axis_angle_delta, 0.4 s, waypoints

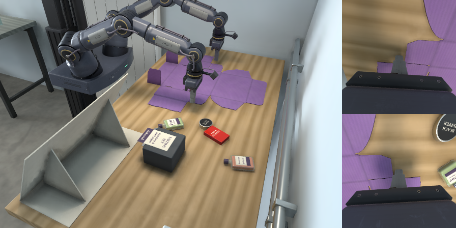R 672 -190 800, 1 -5 -100, 1 -100 5, 0. L 669 261 800, 1 5 -100, 1 -100 -5, 0. Base. Camera 929 -1087 1459, -29 73 -62, 93 38 0

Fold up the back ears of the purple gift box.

right position: -0.1 0.0 -1.7; rotation: 0.22 -0.97 -0.06 0.5; gripper: 0.0
left position: -0.1 -0.1 -1.8; rotation: 0.01 -1.00 -0.01 0.4
base: 0.0 0.0 0.0
